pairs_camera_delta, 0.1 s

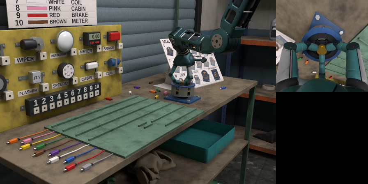R 215 -36 1447, -1 97 26, -60 20 -77, 23, tips 0 -20 135, 17 10 135, -17 10 135. Base. Camera 414, 1 -97 -26

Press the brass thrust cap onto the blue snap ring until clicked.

position x=+0 y=-2 z=+0 rotation rx=+0.0 ry=-0.1 rz=+0.5 grip=-15 thumb thumb_x=+0 thumb_y=+11 thumb_z=-7 index index_x=-17 index_y=-13 index_z=-13 middle middle_x=+18 middle_y=-12 middle_z=-16
